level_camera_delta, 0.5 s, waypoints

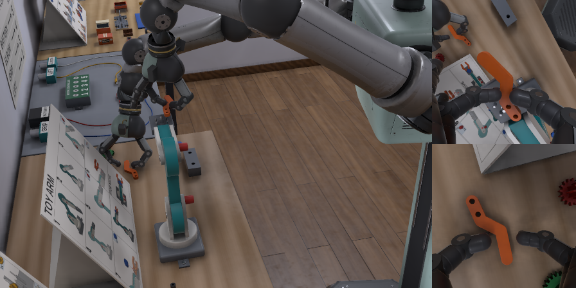R -284 867 1285, -14 91 -39, -99 -14 1, 27, tips 0 -23 129, 23 99 132, 0 21 131, -23 103 129. L -138 615 1153, -2 99 15, 89 9 -45, 8, tips 0 15 129, 23 -78 145, 0 -10 131, -23 -78 145. Base. Camera 876, -2 53 85, 100 4 0

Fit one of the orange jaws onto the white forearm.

R500506500500500500501t500500500i500505495m500500500r500501499 L499508498500499500492t500482486i500500500m500525482r500500500 B500500500
